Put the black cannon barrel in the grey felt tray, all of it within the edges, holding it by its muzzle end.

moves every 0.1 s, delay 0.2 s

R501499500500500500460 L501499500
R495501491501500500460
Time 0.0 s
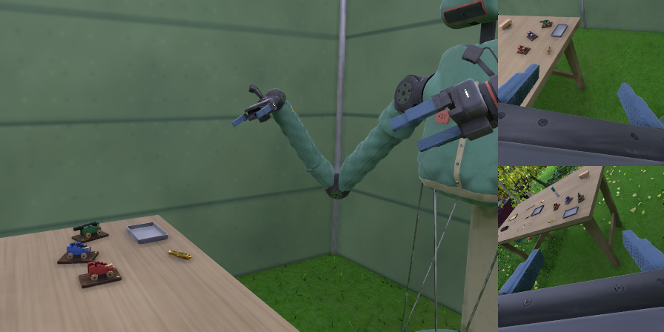C510 R496520611447532421427531561110e599597690 L569517429426546550567537565110e675598407

R486505477502500500460
R478507465503500500500
R473509457504500501500e467494483
R473508456505500501500e465494478
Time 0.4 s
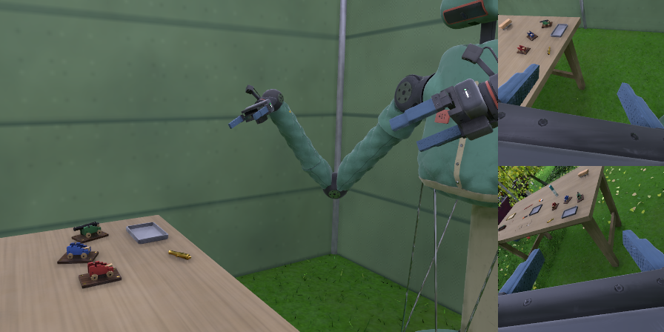C510 R491522602448534422427530562110e593595688 L569517429426546550567537565110e675598407

R473508455505500500460e464494474
R472507454504500500465
R472507454504500500500
R471506454504501501500
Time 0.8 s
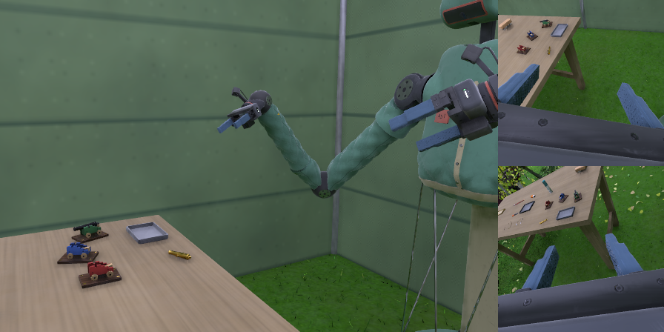C510 R478526583448539424427525563049e579592678 L569517428426546550567537565110e675598407

R471506454505501501500
R471506454505500500500e467495460
R471506454504500500500
R472506454504500500500
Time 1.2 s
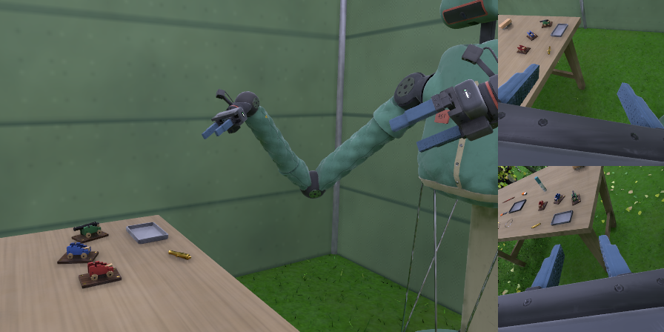C510 R466530563447544427427520565050e565589665 L569517428426546550567537565110e675598407

R472506454504500500500
R472505456504500500500
R471506455504501501500
R471506455504501501500e477489455
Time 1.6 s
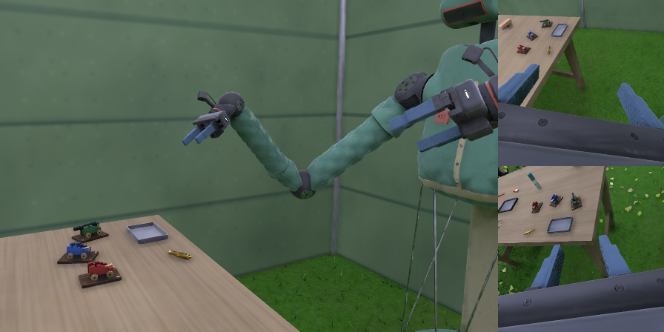C510 R455533546448548429427517566050e556587653 L569517428426546550567537565110e675598407

R472507455504500500500e478489454
R472507456504500500500e479486456
R471508457505500500500e480484457
R471508456505500501500
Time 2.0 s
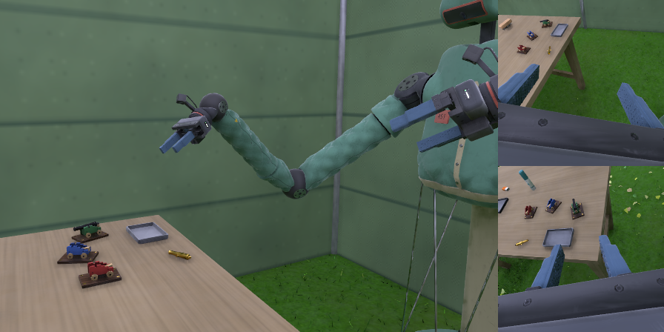C510 R442536526448552433427512567050e546582635 L569517428426546550567537565110e675598407

R472509456504500501500
R471510456504501500500
R471511456504501500500
R471513457504500501500
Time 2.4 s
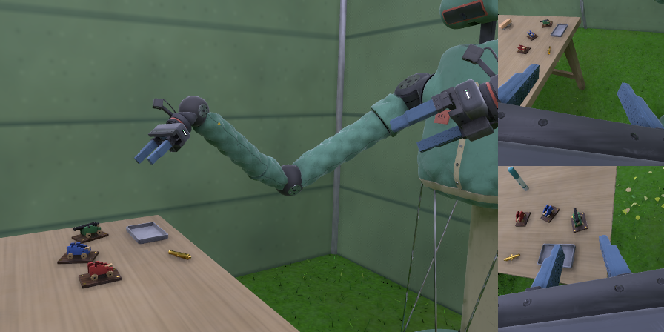C510 R430541507448557436426508567050e538574619 L569517428426546550567537565110e675598407

R471516457504500501500e490476451
R472519460504501500500e492476450
R474523462504500500500e494476452
R477525469503500501500
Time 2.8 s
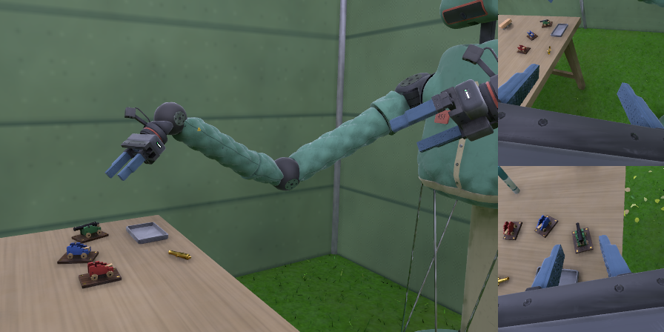C510 R417548488447561440427503568050e533565601 L569517428426546550567537565110e675598407

R483525477502501501500
R491518488501501500500
hold
hold
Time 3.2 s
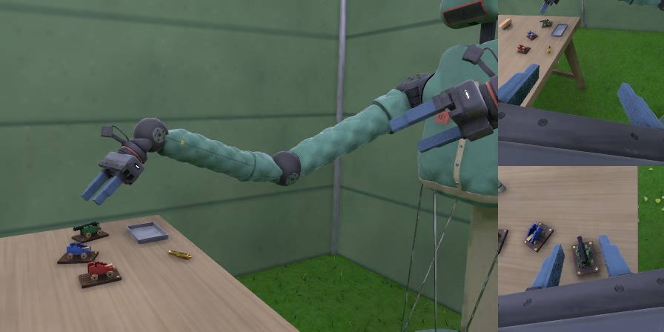C510 R408559475447563443427500568050e531557586 L569517428426546550567537565110e675598407

R501499501 L501498502
hold
R498503497500499500500
R495510492500498500500
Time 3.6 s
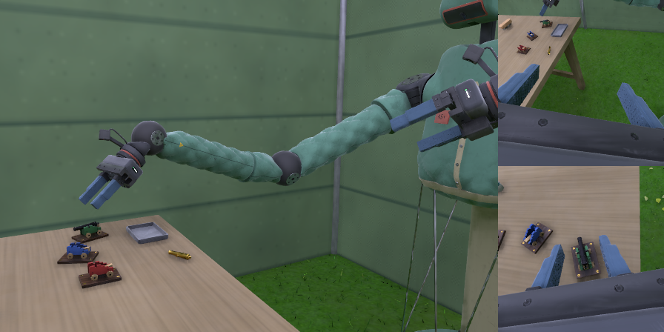C510 R408560475447563443427500568050e531557584 L569517428426546550567537565110e675598407

R492517487499497500500
R491520486499497500500
R492517487 L501498501
R493512491
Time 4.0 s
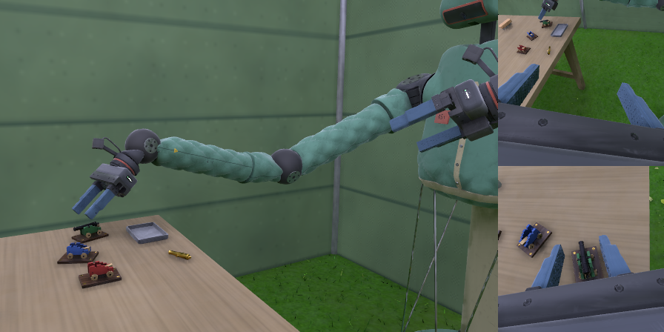C510 R405566470449563441425500566050e531554580 L569517428426546550567537565110e675598407

R496507495
hold
hold
hold
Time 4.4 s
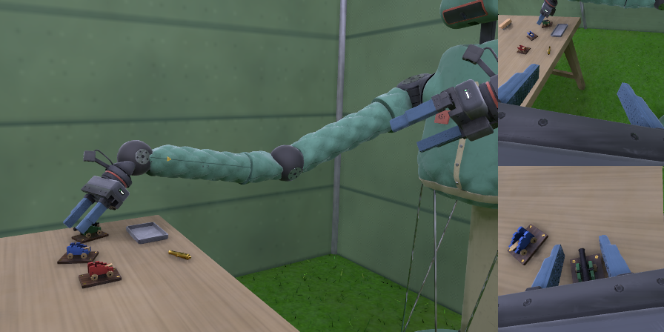C510 R402571466450563441424501565050e531550574 L569517428426546550567537565110e675598407

hold
hold
hold
R502496502
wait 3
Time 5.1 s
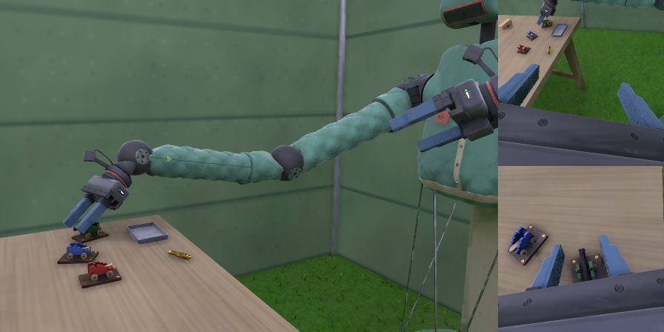C510 R402570467450563441424500565050e531551574 L569517428426546550567537565110e675598407

R502497501500500500460
R502497501500500500460
R501498502500500500460
R501498502500500500460
R501498501500500501478
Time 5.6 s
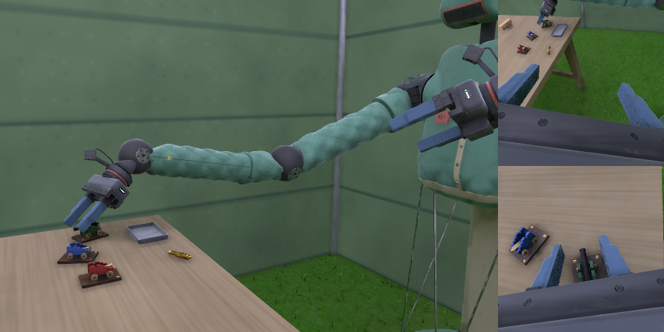C510 R402570466450563441424500565033e531551574 L569517428426546550567537565110e675598407

R501498501
hold
hold
R501496502
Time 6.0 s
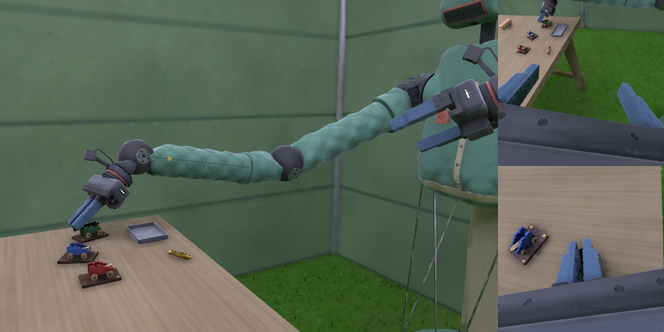C510 R402570467449563441424500565007e531551574 L569517428426546550567537565110e675598407

R501492502
R503486501500498500500
R508479502500493500500
R515476503500488500500
R523479504499484500500e499500503
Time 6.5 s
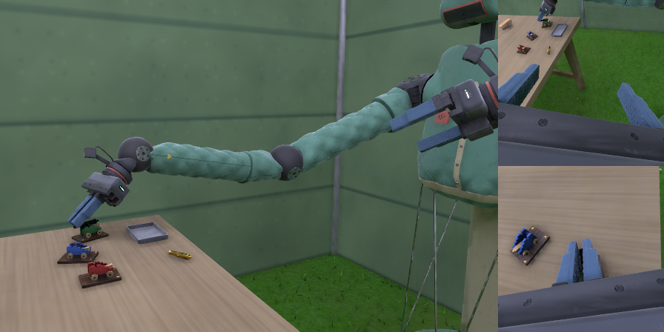C510 R402568467450563441423500564007e531550575 L569517428426546550567537565110e675598407

R530485504499482499500e501505504
R533491505500481499500e502507506
R535496505500480500500
R536499505499480500500
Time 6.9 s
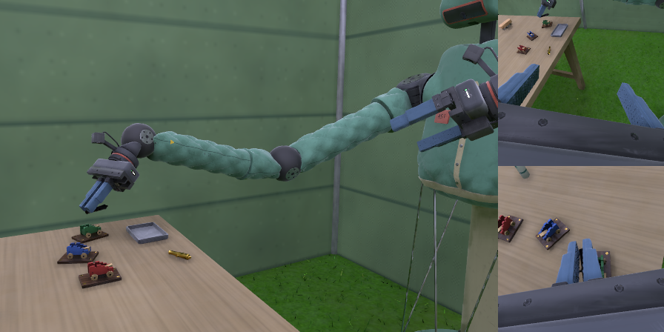C510 R411560468463563431412500547007e531552580 L569517428426546550567537565110e675598407

R535501505499481500500
R535505505500481499500
R534507504500481499500
R533512505500480500500e504507496
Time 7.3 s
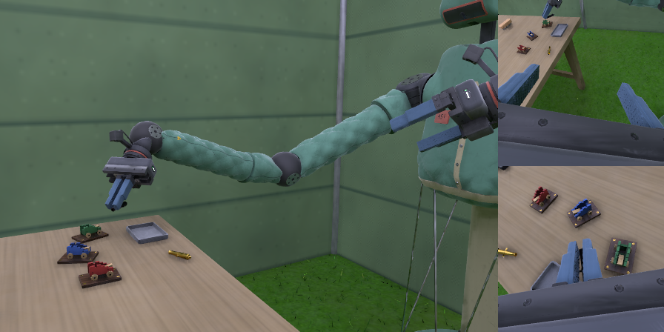C510 R427560470485562423402499518007e532559587 L569517428426546550567537565110e675598407

R529515505500481500500
R524517504500484499500
R516515503500489499500
R509510502
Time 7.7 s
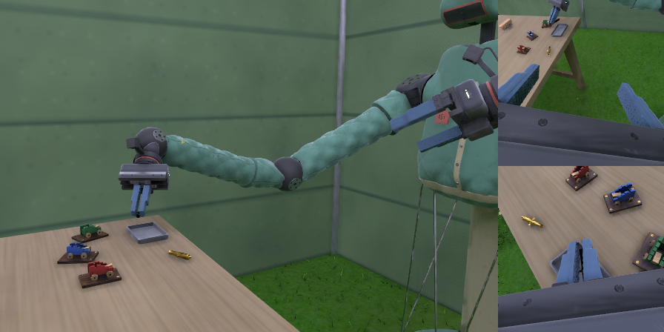C510 R438565471504563422400499494007e534563588 L569517428426546550567537565110e675598407

R503502502500498500500
hold
R501498501
hold
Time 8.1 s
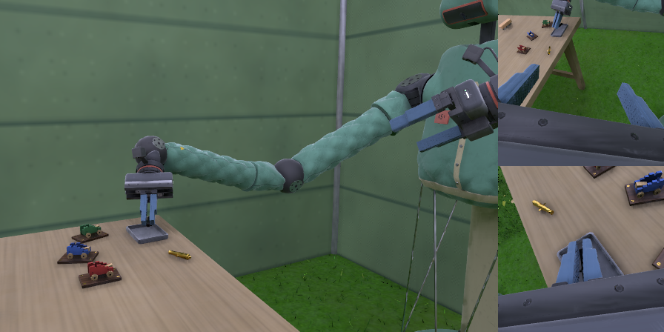C510 R442569472513563423401500484007e534564588 L569517428426546550567537565110e675598407

hold
R501499501
hold
hold
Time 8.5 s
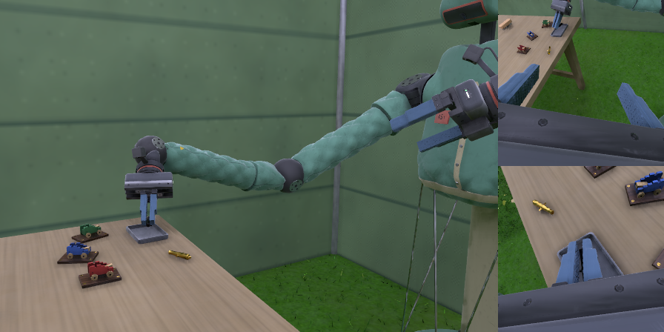C510 R443570471513563423401500484007e534564588 L569517428426546550567537565110e675598407

hold
R500505503
R499511504
R499512504
R499508503
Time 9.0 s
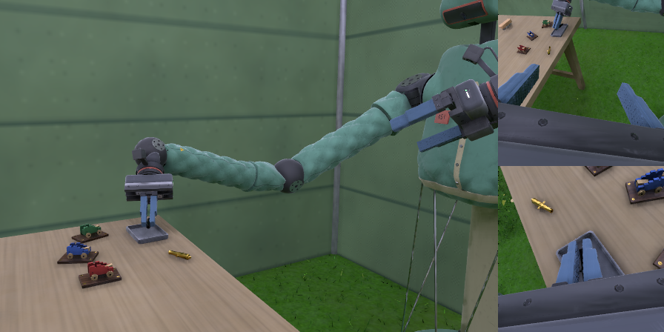C510 R442572472513563423401500484007e534564588 L569517428426546550567537565110e675598407

R500504502
hold
hold
hold
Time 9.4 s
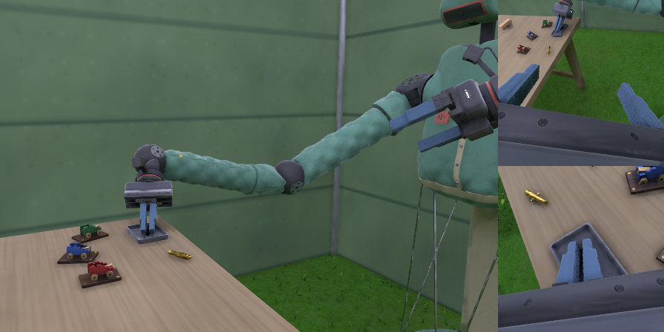C510 R442575472513563423401500484007e535565589 L569517428426546550567537565110e675598407

hold
hold
R500498502
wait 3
R501498501499500500513
hold
hold
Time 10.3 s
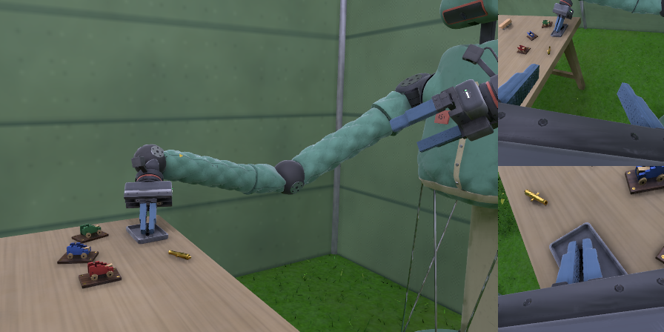C510 R442575473513562423401500484007e535565589 L569517428426546550567537565110e675598407

hold
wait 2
R501490503
R501476505
R499463511e493486499
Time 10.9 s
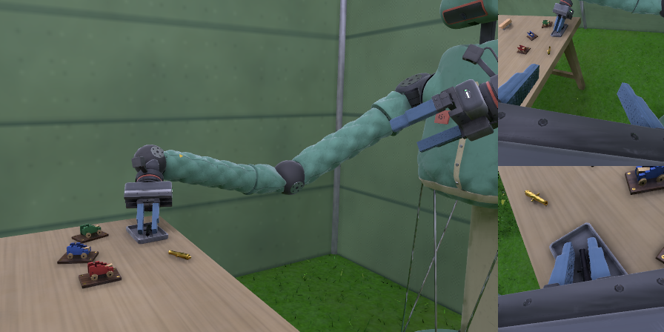C510 R442575472513562423401500484020e535566589 L569517428426546550567537565110e675598407

R498458518e492485503
R498459522e491485507
R497464525e492487509
R498476520500500500500
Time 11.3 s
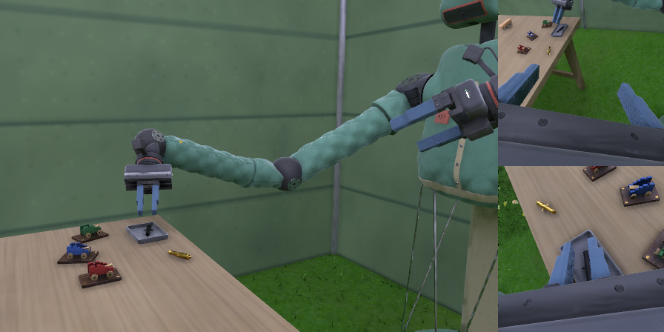C510 R441560478513562423401500484020e532561593 L569517428426546550567537565110e675598407

R499488510
hold
hold
R501498501
